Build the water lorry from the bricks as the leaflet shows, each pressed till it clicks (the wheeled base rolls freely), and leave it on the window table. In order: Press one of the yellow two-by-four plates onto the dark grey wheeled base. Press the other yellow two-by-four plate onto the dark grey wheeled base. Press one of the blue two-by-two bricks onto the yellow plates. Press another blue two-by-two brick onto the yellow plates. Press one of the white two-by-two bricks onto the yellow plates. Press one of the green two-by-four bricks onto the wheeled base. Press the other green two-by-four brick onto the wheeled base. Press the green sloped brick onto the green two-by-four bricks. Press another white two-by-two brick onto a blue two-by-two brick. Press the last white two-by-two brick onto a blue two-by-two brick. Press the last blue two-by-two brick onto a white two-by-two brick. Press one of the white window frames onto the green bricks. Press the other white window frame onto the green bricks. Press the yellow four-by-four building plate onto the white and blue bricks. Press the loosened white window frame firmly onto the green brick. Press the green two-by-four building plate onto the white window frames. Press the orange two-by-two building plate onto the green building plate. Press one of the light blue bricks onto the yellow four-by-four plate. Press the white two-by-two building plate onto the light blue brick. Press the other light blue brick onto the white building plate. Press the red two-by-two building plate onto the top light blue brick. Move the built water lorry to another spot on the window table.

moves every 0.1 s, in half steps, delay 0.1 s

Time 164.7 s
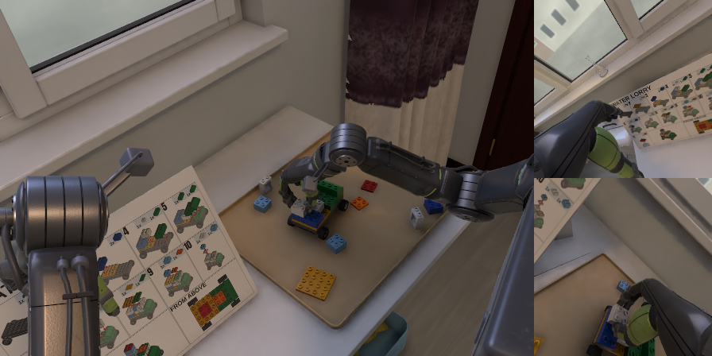C543 R503688432500600500420500560026t515527624i524568625m506568625r490541563l479539557e589678417 L431619335501600500584499446096t515512623i521394624m504394625r487393622l472396602e462610257

Rr500500497l501500498
R502496500t504534486l500500498
Rr500500497l500500498
R502496500
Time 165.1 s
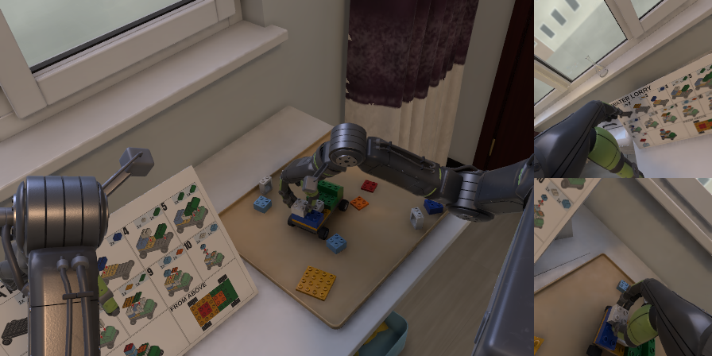C543 R503688432500600500420500560026t515527624i524567625m506568625r490540561l479539555e589678417 L431619335501600500584499446096t515512623i521394624m504394625r487393622l472396602e462610257

R502492500r500501497l500501498
R502488500
R502490498
Rr500501498l500501498
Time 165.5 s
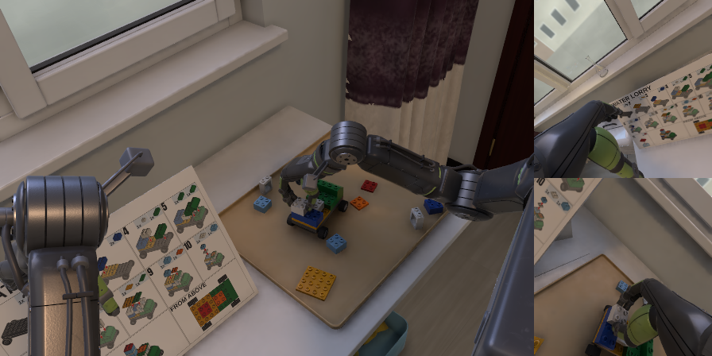C543 R503687432500600500420500560026t515527624i524567625m506568625r490541558l479540553e589677418 L431619335501600500584499446096t515512623i521394624m504394625r487393622l472396602e462610257

R502496500
hold
Rr499501499
hold
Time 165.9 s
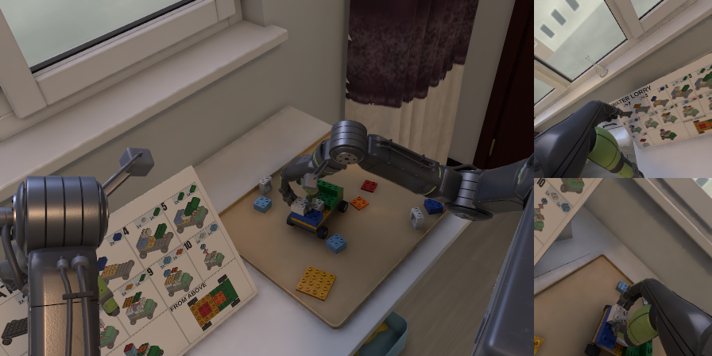C543 R503687432500600500420500560026t515527624i524567625m506568625r490542556l478541551e588677418 L431619335501600500584499446096t515512623i521394624m504394625r487393622l472396602e462610257

R502494500
R502488498498500502500
R502488498498500504500
R502494500
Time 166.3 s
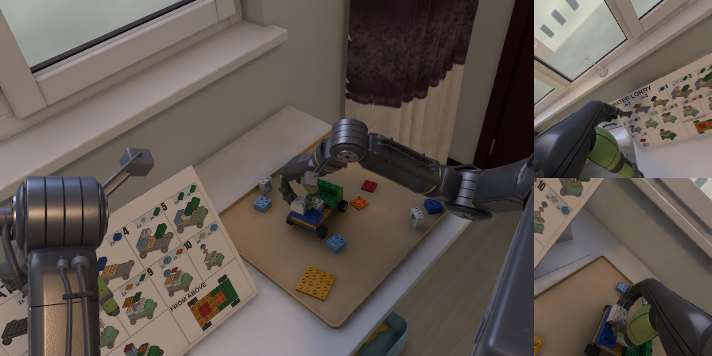C543 R503686432499600499420499560026t515527624i524567625m506568625r490543556l478541551e588677418 L431619335501600500584499446096t515512623i521394624m504394625r487393622l472396602e462610257

R502500502
R502502502
R502502502500496500500
R504500498500488500500
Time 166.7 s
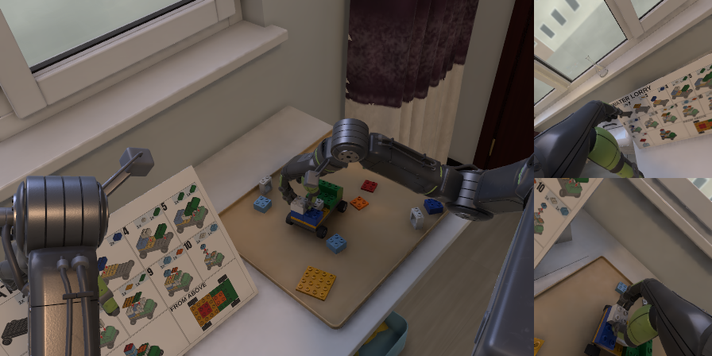C543 R503686432498600499420499559026t515527624i524567625m506568625r490543556l478541551e589677418 L431619335501600500584499446096t515512623i521394624m504394625r487393622l472396602e462610257

R504498498500496500500
R500496500500516500500
R498502500500518498500
R500512498500502496500
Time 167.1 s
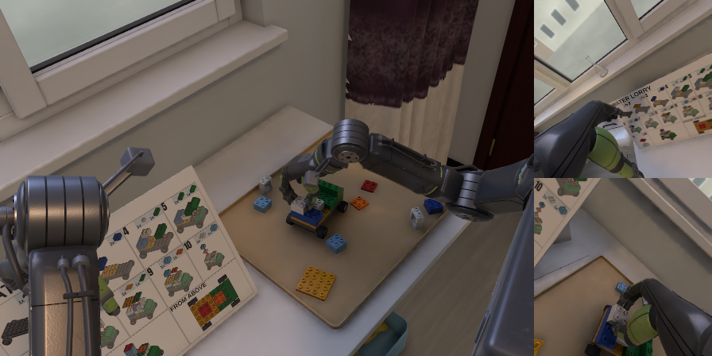C543 R503686432498600499422499562026t515527624i524567625m506568625r490543556l478541551e589678417 L431619335501600500584499446096t515512623i521394624m504394625r487393622l472396602e462610257

R502518498498490496500
R502518500496492496500
R502516502496498498500
R504516502496500504500
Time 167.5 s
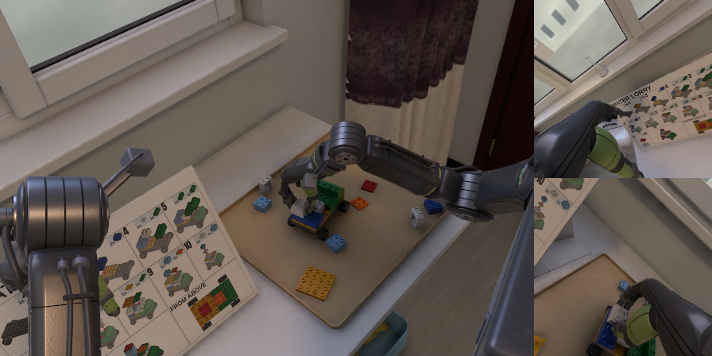C543 R503689432500600497419502559025t516527624i524567625m506567624r490543556l478541551e589678417 L431618334501600500584500446096t515512623i521394624m504394625r487393622l472396602e462610257

R504516500500500504500t503535485m499485494r500501500
R502516498508500497500
R502508498
R504494500500500498500
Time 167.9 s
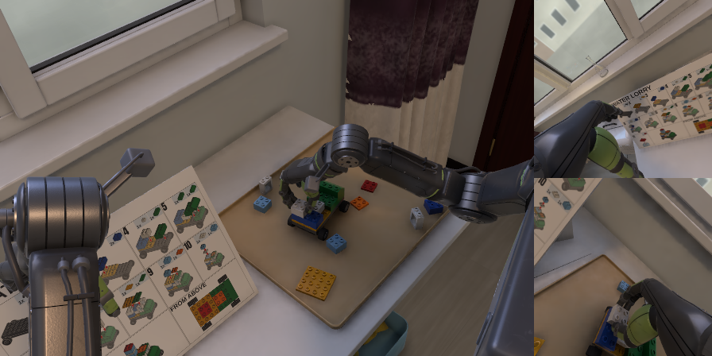C543 R503689432498600500419499559025t516527624i524567625m506567624r490543556l478541551e590678417 L431619334501600500584500446096t515512623i521394624m504394625r487393622l472396602e462610258

R504488502
R504490502498500502500
R504492500
hold
